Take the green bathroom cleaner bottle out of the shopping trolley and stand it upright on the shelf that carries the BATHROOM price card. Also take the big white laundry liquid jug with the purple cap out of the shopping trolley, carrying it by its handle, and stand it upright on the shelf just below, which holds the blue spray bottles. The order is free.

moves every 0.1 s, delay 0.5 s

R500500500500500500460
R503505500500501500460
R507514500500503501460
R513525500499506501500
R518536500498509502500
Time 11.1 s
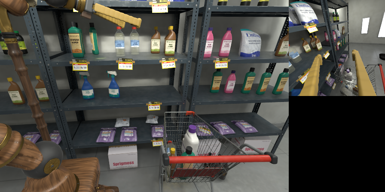C525 R485494454579530553555500417140

R522544501498511503460
R525548501499512503460
R525550501499512503460
R525550501498513503460
R525550501498513503500
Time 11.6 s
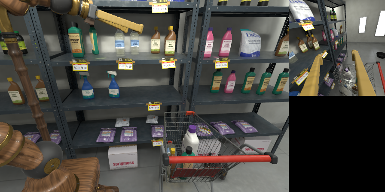C525 R489502454582532548550500413134

R525551500499512503500
R525550500499512503500
R525550501499513503500
R524550501499513503500
R524550501499512504500
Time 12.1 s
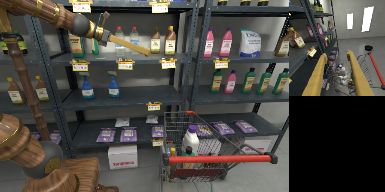C525 R503528454588537528530501405090

R525550500500512504500
R525550500500513503500
R524550501499513503500
R524549501500512503500
R524549500500512503500
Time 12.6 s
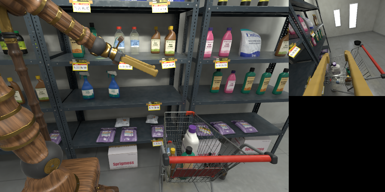C525 R516556454590542507508501400072

R524550500500512504500
R524550501500512504500
R524549501501512503500
R524550500501512503500
R524550500501512503500
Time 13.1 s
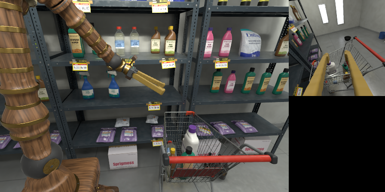C525 R530583455587547487485501401072

R524550499501512503500
R523550498502513503500
R523550495502513503500
R522550493502513503500
R521549491502514503500
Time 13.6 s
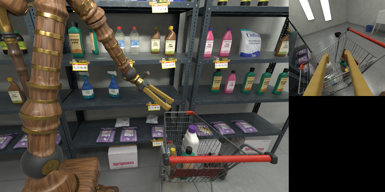C525 R543611455579553468463500407072

R521549488502515503500
R520547486503515503500
R517543484503515502500
R513533486503512502500
R509523489502508501500
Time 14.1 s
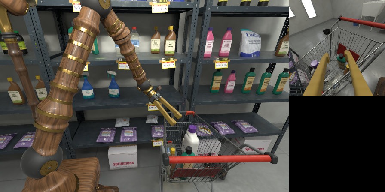C525 R556639452565558452441500420072

R505512493501505501500
R501505498
hold
hold
R500499500
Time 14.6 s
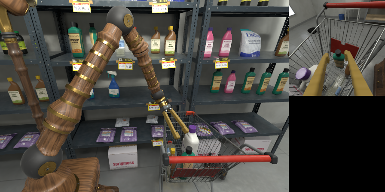C525 R565661445548564439422500438072

hold
R501501499500500500497
R504506495
R507512490
R510520484
R512524480
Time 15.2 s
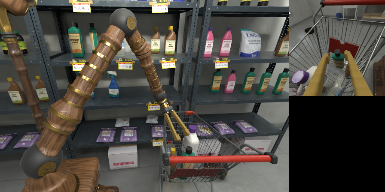C525 R566663444546564438420500440072

R512523481501499499493
R511519484501500499490
R509515487500500500500
R508513489500500500497
R507510490
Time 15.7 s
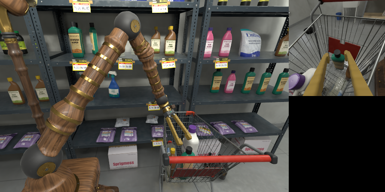C525 R570670438545564438420499441069

R505508491
R503504495
hold
hold
R499500500500500500460
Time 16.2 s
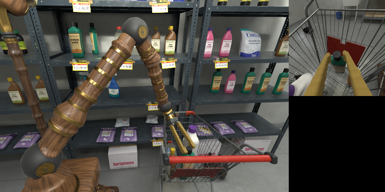C525 R575680431545564438419500441056

R500500500500500500460
R500500500500500500460
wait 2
R500499500500500500460
R500499500500500500460
R500499500500500500462
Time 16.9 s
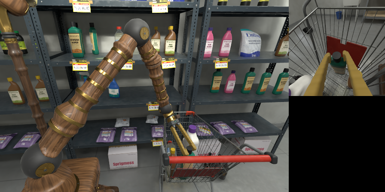C525 R576681429546564439420500441056

hold
hold
hold
hold
hold
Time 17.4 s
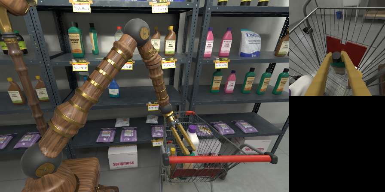C525 R576681429546564439420500441037

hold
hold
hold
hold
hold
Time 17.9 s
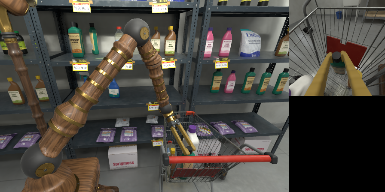C525 R576681429546564439420500440036

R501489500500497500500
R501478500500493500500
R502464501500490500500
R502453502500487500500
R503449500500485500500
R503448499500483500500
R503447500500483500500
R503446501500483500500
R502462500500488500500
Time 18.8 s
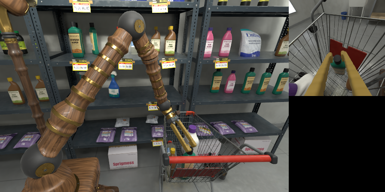C525 R577670429552564444427500432038

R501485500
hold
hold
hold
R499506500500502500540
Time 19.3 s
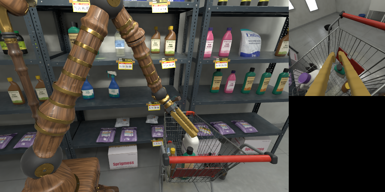C525 R578642429567564463451500413010

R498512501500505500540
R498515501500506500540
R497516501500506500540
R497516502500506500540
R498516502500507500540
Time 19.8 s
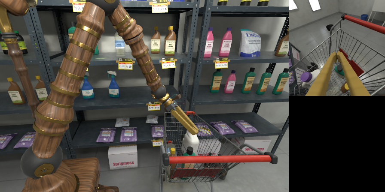C525 R579641429567564464453500412000

R498516501500507500540
R498516501500506500540
R498516501500506500540
R498515502500507500532
R497516502500507500500
